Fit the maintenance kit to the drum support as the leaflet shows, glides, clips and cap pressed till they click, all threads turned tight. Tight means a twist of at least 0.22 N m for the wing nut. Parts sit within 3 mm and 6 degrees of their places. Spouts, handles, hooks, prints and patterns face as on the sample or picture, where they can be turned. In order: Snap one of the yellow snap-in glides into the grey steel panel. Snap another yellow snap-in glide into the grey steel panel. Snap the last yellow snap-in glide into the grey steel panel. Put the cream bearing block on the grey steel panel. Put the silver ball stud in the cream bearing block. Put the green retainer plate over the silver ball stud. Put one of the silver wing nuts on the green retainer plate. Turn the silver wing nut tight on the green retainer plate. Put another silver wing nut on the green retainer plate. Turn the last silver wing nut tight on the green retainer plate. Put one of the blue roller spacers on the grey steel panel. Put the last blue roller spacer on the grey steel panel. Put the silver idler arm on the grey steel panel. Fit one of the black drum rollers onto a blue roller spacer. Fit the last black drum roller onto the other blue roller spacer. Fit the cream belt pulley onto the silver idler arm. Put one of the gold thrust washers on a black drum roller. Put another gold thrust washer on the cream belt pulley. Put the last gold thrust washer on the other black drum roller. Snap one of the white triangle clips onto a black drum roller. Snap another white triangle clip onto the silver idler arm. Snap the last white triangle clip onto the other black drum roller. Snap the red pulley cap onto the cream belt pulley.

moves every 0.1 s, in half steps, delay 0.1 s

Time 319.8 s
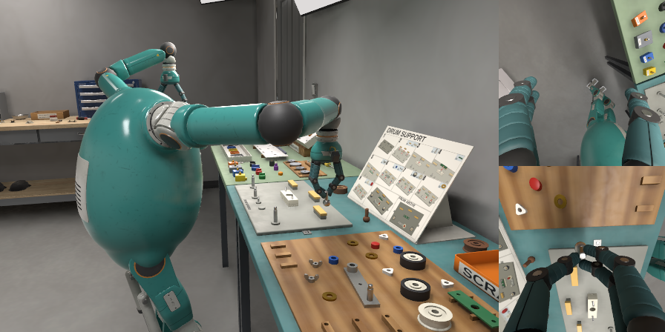C514 R551585520500600499401500483000t500490645i512510647m488502644e515528452 L409536704500600501594500466126t500575645i512426647m488426647e349507669

R465500625
R463500626
R462500624502500502500
R463500626
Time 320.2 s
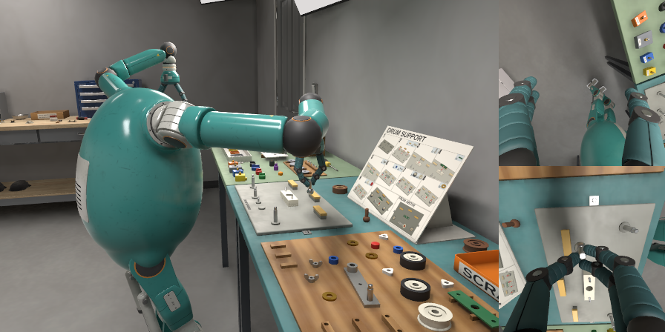C514 R543585547500600499401500483000t500490645i512510647m488502644e528538472 L409536704500600501594500466126t500575645i512426647m488426647e349507669

R462500624e530502616
R462502624e520486617
R464506622e510494618
R470528599
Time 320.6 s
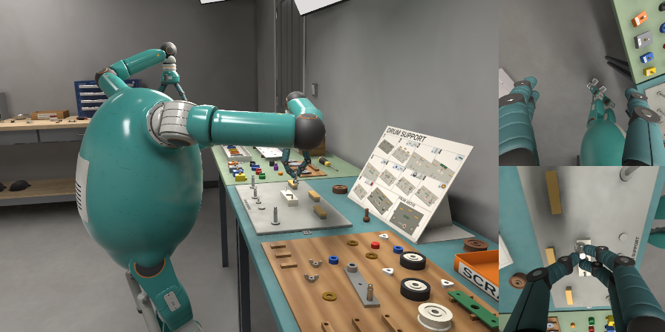C514 R535586574499600500401499483000t500490645i512510647m488502644e535540497 L409536704500600501594500466126t500575645i512426647m488426647e349507669

R480554570
R489556537
R497546512
R500526500
